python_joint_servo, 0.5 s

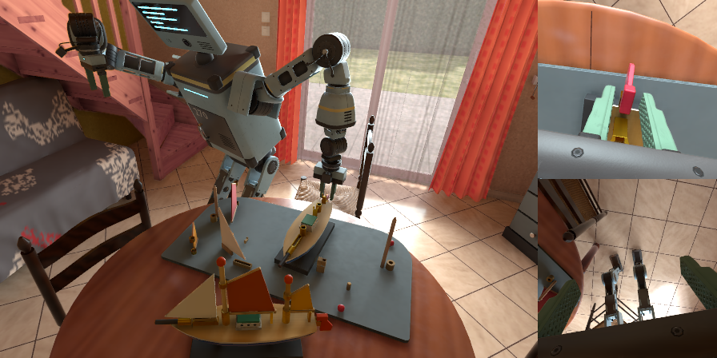R joints 134 24 -73 86 -72 115 -111, 476 -114 463, 0 0 -100, 0 -100 0, 110. L joints 42 135 -112 129 152 -4 120, -22 555 106, 0 0 -100, -30 95 0, 28. Torso joints 431. Base. Camera 858 1113 779, -61 -60 -51, -71 71 1
right.servo_j([2.336, 0.413, -1.273, 1.497, -1.257, 2.012, -1.941])
right.gripper.move(0.110)
left.servo_j([0.727, 2.364, -1.949, 2.257, 2.650, -0.074, 2.097])
left.gripper.move(0.028)
torso.move(0.431)
base.move(0.000, 0.000, 0.000)

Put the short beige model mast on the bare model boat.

right.servo_j([2.334, 0.412, -1.274, 1.496, -1.258, 2.011, -1.941])
left.servo_j([0.792, 2.534, -1.890, 2.243, 2.446, -0.286, 2.239])
left.gripper.move(0.035)
